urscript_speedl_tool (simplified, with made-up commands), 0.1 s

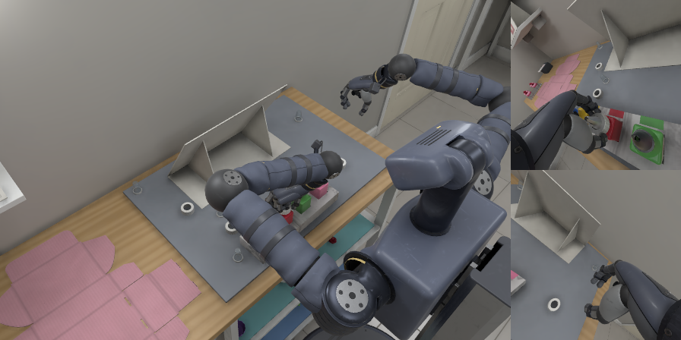R 320 872 1064, 0 100 0, -74 -1 67, 40, tips 14 19 124, 24 74 125, 6 74 125, -10 40 66, -21 39 59. L 90 999 767, 1 100 0, 100 -1 -1, 38, tips 15 -20 124, 23 -73 126, 7 -72 126, -10 -40 66, -21 -40 59. Base. Camera 1985, 0 74 67, 100 -1 0

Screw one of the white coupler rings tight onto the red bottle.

right: speedl(in_tool([0.000, 0.000, 0.000, 0.00, 0.00, 0.00]), a=5)
right: rq_move(151)
right: set_thumb([0.000, 0.000, 0.000])
right: set_index([0.000, 0.000, 0.000])
right: set_middle([0.000, 0.000, 0.000])
right: set_ring([0.000, 0.000, 0.000])
right: set_little([0.000, 0.000, 0.000])
left: speedl(in_tool([0.000, 0.004, 0.000, 0.00, 0.00, 0.72]), a=5)
left: rq_move(197)
left: set_thumb([0.000, 0.000, 0.000])
left: set_index([0.001, -0.020, 0.001])
left: set_middle([-0.010, 0.039, 0.001])
left: set_ring([0.000, 0.000, 0.000])
left: set_little([0.000, 0.000, 0.000])
set_base([0.000, 0.000, 0.00])
